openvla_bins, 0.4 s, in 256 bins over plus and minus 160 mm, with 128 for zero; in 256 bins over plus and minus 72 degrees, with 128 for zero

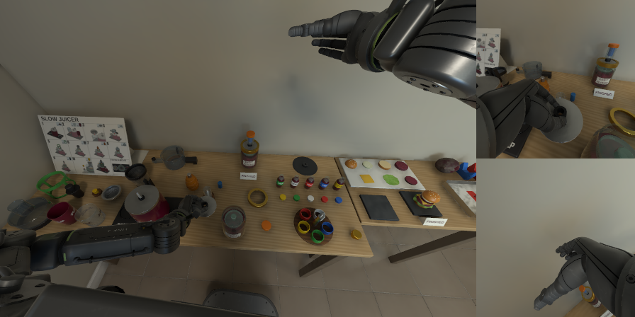R 118 -218 293, -78 -35 53, 63 -51 59, 81, tips 13 -10 103, 18 89 104, 3 90 105, -11 90 102, -24 88 86. L -128 170 638, 55 26 79, 51 65 -57, 10, tips 12 -23 105, 13 -54 105, 6 -37 53, -8 -35 48, -18 -34 43. Camera 748, 0 -66 -75

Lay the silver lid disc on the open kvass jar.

128 128 128 128 128 128 255 128 128 128 128 128 128 128 128 128 128 128 128 128 128 128 183 121 110 128 133 134 0 128 128 128 128 128 128 128 128 128 128 128 128 128 128 128
